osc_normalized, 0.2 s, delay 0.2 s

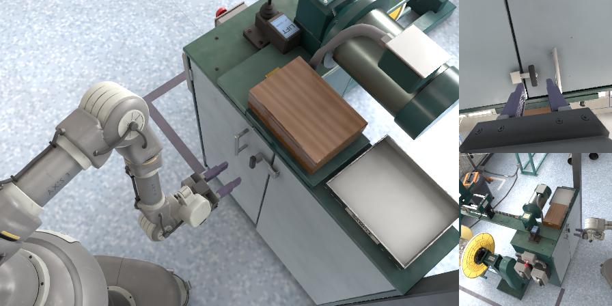R 379 -391 332, 70 -70 -17, 71 71 0, 44. Camera 31 -438 1316, 38 5 -92, 12 -99 0

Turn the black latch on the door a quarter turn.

[0.101, -0.158, -0.042, -0.095, -0.088, -0.015, 0.06]
